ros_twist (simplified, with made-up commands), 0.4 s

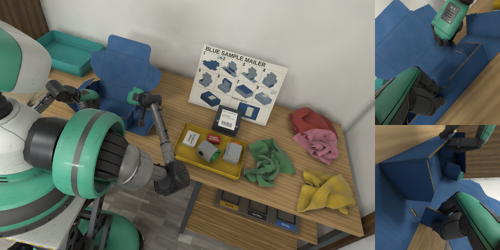R 563 -138 52, 65 -7 -76, 12 99 1, 0, tips 14 40 124, 19 53 125, 4 53 125, -13 53 122, -27 50 109. L 442 28 64, 7 -4 -100, -91 40 -8, 0, tips 17 -38 124, 21 -51 126, 3 -47 123, -13 -47 122, -28 -49 109. Base. Camera -229 -397 854, 67 1 -75, 17 -98 14

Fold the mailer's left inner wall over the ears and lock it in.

right_twist: {linear: {x: -0.022, y: 0.005, z: -0.008}, angular: {x: -0.04, y: -0.33, z: -0.02}}
right_gripper: {position: 0.000}
right_thumb: {thumb_x: 0.000, thumb_y: 0.000, thumb_z: 0.000}
right_index: {index_x: 0.000, index_y: 0.000, index_z: 0.000}
right_middle: {middle_x: 0.000, middle_y: 0.000, middle_z: 0.000}
right_ring: {ring_x: 0.000, ring_y: 0.000, ring_z: 0.000}
right_little: {little_x: 0.000, little_y: 0.000, little_z: 0.000}
left_twist: {linear: {x: 0.000, y: 0.000, z: 0.000}, angular: {x: 0.00, y: 0.00, z: 0.00}}
left_gripper: {position: 0.000}
left_thumb: {thumb_x: 0.000, thumb_y: 0.000, thumb_z: 0.000}
left_index: {index_x: 0.000, index_y: 0.000, index_z: 0.000}
left_middle: {middle_x: 0.000, middle_y: 0.000, middle_z: 0.000}
left_ring: {ring_x: 0.000, ring_y: 0.000, ring_z: 0.000}
left_little: {little_x: 0.000, little_y: 0.000, little_z: 0.000}
cmd_vel: {linear: {x: 0.000, y: 0.000}, angular: {z: 0.000}}
